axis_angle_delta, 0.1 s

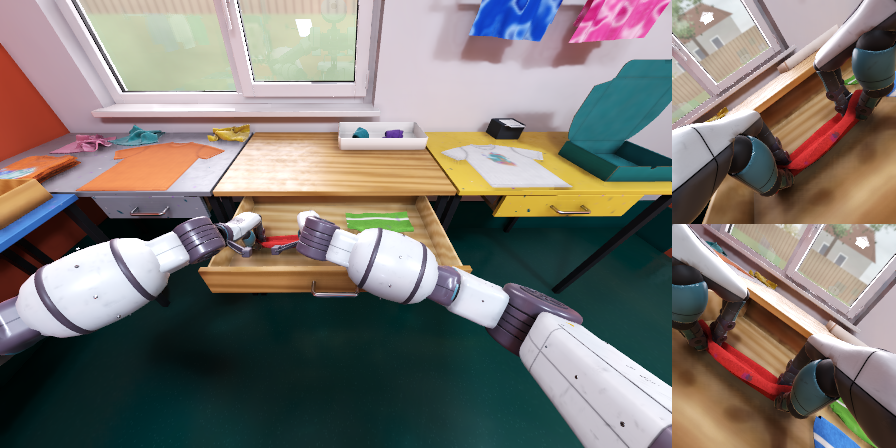R 783 91 682, 27 5 -96, 95 16 28, 0, tips 22 46 154, 31 65 155, 6 64 155. L 781 256 678, 28 -4 -96, -95 17 -28, 0, tips 22 -44 154, 30 -64 155, 6 -64 154. Base. Head 0 42. Camera 266 0 1220, 74 0 -67, 0 -100 0

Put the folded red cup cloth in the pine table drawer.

right position: -0.3 0.0 -0.2; rotation: -0.51 0.86 0.04 0.1; thumb: 0.1 1.3 -0.4; index: -0.2 -0.9 -0.3; middle: 0.1 -0.2 -0.2
left position: -0.3 0.0 -0.1; rotation: 0.03 1.00 -0.08 0.3; thumb: 0.1 -1.4 -0.4; index: -0.1 1.0 -0.4; middle: 0.0 0.2 -0.1
base: 0.0 0.0 0.0
